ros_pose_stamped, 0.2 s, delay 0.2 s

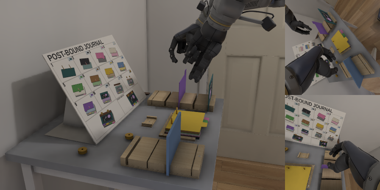R 629 -161 190, 9 33 -94, 96 -29 -1, 25, tips 15 27 124, 24 67 125, 6 67 125, -10 40 66, -22 39 60. L 534 113 213, 38 44 -81, -22 90 39, 26, tips 15 -26 125, 24 -67 126, 7 -68 126, -10 -40 66, -21 -39 59. Base. Camera 445 814 414, 30 -89 -34, -95 -31 -3
right_pose: {position: {x: 0.6290, y: -0.1608, z: 0.1905}, orientation: {x: -0.793, y: -0.584, z: -0.138, w: 0.106}}
right_gripper: {position: 0.0254}
right_thumb: {thumb_x: 0.0146, thumb_y: 0.0268, thumb_z: 0.1239}
right_index: {index_x: 0.0240, index_y: 0.0669, index_z: 0.1255}
right_middle: {middle_x: 0.0064, middle_y: 0.0675, middle_z: 0.1253}
right_ring: {ring_x: -0.0099, ring_y: 0.0401, ring_z: 0.0658}
right_little: {little_x: -0.0216, little_y: 0.0391, little_z: 0.0598}
left_pose: {position: {x: 0.5340, y: 0.1134, z: 0.2130}, orientation: {x: -0.067, y: 0.949, z: 0.219, w: 0.217}}
left_gripper: {position: 0.0259}
left_thumb: {thumb_x: 0.0152, thumb_y: -0.0264, thumb_z: 0.1245}
left_index: {index_x: 0.0242, index_y: -0.0670, index_z: 0.1257}
left_middle: {middle_x: 0.0067, middle_y: -0.0675, middle_z: 0.1256}
left_ring: {ring_x: -0.0099, ring_y: -0.0400, ring_z: 0.0662}
left_little: {little_x: -0.0215, little_y: -0.0385, little_z: 0.0593}
base: {forward: 0.0000, left: 0.0000, turn_left: 0.000}

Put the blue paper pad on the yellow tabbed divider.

right_pose: {position: {x: 0.6291, y: -0.1608, z: 0.1904}, orientation: {x: -0.793, y: -0.584, z: -0.138, w: 0.106}}
right_gripper: {position: 0.0252}
right_thumb: {thumb_x: 0.0148, thumb_y: 0.0266, thumb_z: 0.1240}
right_index: {index_x: 0.0240, index_y: 0.0668, index_z: 0.1255}
right_middle: {middle_x: 0.0063, middle_y: 0.0675, middle_z: 0.1253}
right_ring: {ring_x: -0.0099, ring_y: 0.0400, ring_z: 0.0657}
right_little: {little_x: -0.0212, little_y: 0.0392, little_z: 0.0592}
left_pose: {position: {x: 0.5490, y: 0.1505, z: 0.2107}, orientation: {x: -0.261, y: 0.936, z: 0.167, w: 0.168}}
left_gripper: {position: 0.0262}
left_thumb: {thumb_x: 0.0146, thumb_y: -0.0266, thumb_z: 0.1251}
left_index: {index_x: 0.0242, index_y: -0.0671, index_z: 0.1257}
left_middle: {middle_x: 0.0067, middle_y: -0.0676, middle_z: 0.1256}
left_ring: {ring_x: -0.0099, ring_y: -0.0399, ring_z: 0.0661}
left_little: {little_x: -0.0206, little_y: -0.0385, little_z: 0.0590}
base: {forward: 0.0000, left: -0.0001, turn_left: 0.000}
